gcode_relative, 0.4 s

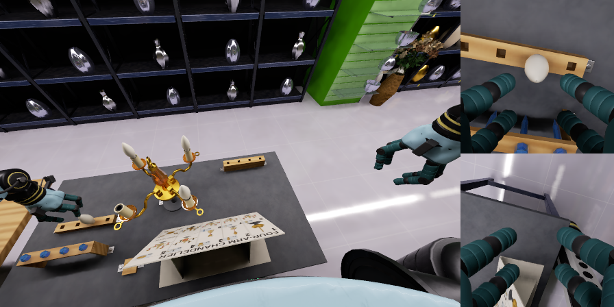R 275 -468 400, 0 0 -100, -96 -27 0, 33, tips 18 -25 131, 19 24 131, -19 24 131, -19 -24 131. L 431 540 152, 0 0 -100, 18 -98 0, 36, tips 19 26 131, 19 -26 131, -19 -27 131, -19 27 131. Base. Head -10 50. Camera 128 -13 735, 63 -11 -77, -17 -98 0

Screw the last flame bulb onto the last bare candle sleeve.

T1 G91 G1 X0.0 Y0.0 Z0.0 A0.0 B0.0 C0.0 S33.2
T2 G91 G1 X2.0 Y0.9 Z-21.5 A0.0 B0.0 C0.0 S28.3
T2 M100 (thumb) -0.1 -4.0 0.0
T2 M100 (index) 0.0 3.9 0.1
T2 M100 (middle) 0.0 4.7 0.1
T2 M100 (ring) 0.0 -3.9 -0.1
